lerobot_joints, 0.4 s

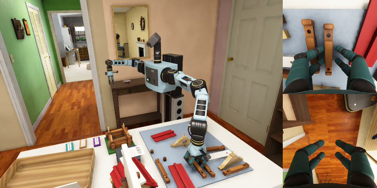R joints 93 109 -86 108 91 -97 -76, 310 -538 160, 0 0 -100, 26 96 0, 26, tips 18 -21 131, 19 21 131, -19 22 131, -19 -21 131. L joints 76 90 -98 53 -77 73 -51, 307 714 29, -1 0 -100, 98 -21 -1, 27, tips 19 22 131, 19 -22 131, -19 -22 131, -19 22 131. Torso joints 656. Base. Camera 831 1173 674, -43 -83 -36, -88 48 -5
{"right_j1.pos": 93.2, "right_j2.pos": 108.8, "right_j3.pos": -85.9, "right_j4.pos": 107.9, "right_j5.pos": 91.1, "right_j6.pos": -97.2, "right_j7.pos": -75.6, "right_grip.pos": 24, "right_thumb_x.pos": 18.5, "right_thumb_y.pos": -21.2, "right_thumb_z.pos": 131.2, "right_index_x.pos": 18.6, "right_index_y.pos": 21.4, "right_index_z.pos": 130.8, "right_middle_x.pos": -18.6, "right_middle_y.pos": 21.8, "right_middle_z.pos": 130.9, "right_ring_x.pos": -18.6, "right_ring_y.pos": -21.4, "right_ring_z.pos": 131.0, "left_j1.pos": 76.0, "left_j2.pos": 89.8, "left_j3.pos": -97.5, "left_j4.pos": 52.8, "left_j5.pos": -76.7, "left_j6.pos": 73.5, "left_j7.pos": -51.4, "left_grip.pos": 24, "left_thumb_x.pos": 18.6, "left_thumb_y.pos": 21.6, "left_thumb_z.pos": 131.2, "left_index_x.pos": 18.6, "left_index_y.pos": -21.6, "left_index_z.pos": 131.1, "left_middle_x.pos": -18.6, "left_middle_y.pos": -21.7, "left_middle_z.pos": 131.0, "left_ring_x.pos": -18.6, "left_ring_y.pos": 21.8, "left_ring_z.pos": 130.9, "t1.pos": 655.5, "forward.pos": 0.0, "left.pos": 0.0, "turn_left.pos": 0.0}

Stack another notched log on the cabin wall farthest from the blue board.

{"right_j1.pos": 93.2, "right_j2.pos": 108.8, "right_j3.pos": -85.9, "right_j4.pos": 107.9, "right_j5.pos": 91.1, "right_j6.pos": -97.2, "right_j7.pos": -75.6, "right_grip.pos": 24, "right_thumb_x.pos": 18.5, "right_thumb_y.pos": -20.6, "right_thumb_z.pos": 131.2, "right_index_x.pos": 18.6, "right_index_y.pos": 21.5, "right_index_z.pos": 130.8, "right_middle_x.pos": -18.6, "right_middle_y.pos": 21.0, "right_middle_z.pos": 130.8, "right_ring_x.pos": -18.6, "right_ring_y.pos": -21.0, "right_ring_z.pos": 130.9, "left_j1.pos": 75.9, "left_j2.pos": 89.7, "left_j3.pos": -97.5, "left_j4.pos": 52.7, "left_j5.pos": -76.6, "left_j6.pos": 73.4, "left_j7.pos": -51.5, "left_grip.pos": 15, "left_thumb_x.pos": 18.6, "left_thumb_y.pos": 16.6, "left_thumb_z.pos": 131.2, "left_index_x.pos": 18.6, "left_index_y.pos": -16.6, "left_index_z.pos": 131.1, "left_middle_x.pos": -18.6, "left_middle_y.pos": -16.7, "left_middle_z.pos": 131.0, "left_ring_x.pos": -18.6, "left_ring_y.pos": 16.8, "left_ring_z.pos": 130.9, "t1.pos": 655.5, "forward.pos": 0.0, "left.pos": 0.0, "turn_left.pos": 0.0}
